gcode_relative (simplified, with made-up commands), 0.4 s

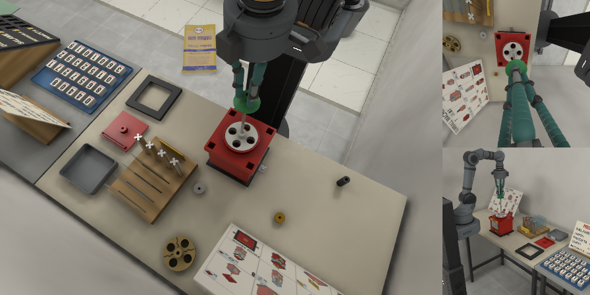R 463 82 348, -1 1 -100, -71 -70 0, 21. Base. Camera 755 191 754, -35 -21 -91, -50 86 -1

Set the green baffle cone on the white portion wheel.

G91 G1 X-0.1 Y0.1 Z-7.6 A-0.3 B-0.4 C0.5 S0.1
